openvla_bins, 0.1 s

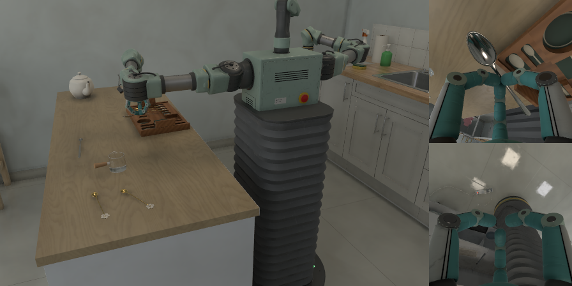R 513 -361 2043, 2 91 40, 34 37 -86, 17, tips 0 -16 133, 14 8 133, -15 8 132. L -329 -125 1595, 10 98 16, -9 -15 98, 1, tips 0 10 133, 7 -5 133, -6 -5 133. Base. Camera 1598, -1 -91 -41

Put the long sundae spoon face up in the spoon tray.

128 128 128 128 128 128 31 128 128 128 128 128 128 128 128 128 139 129 134 124 119 127 0 128 128 128 128 128 128 128 128 128 128 128 128
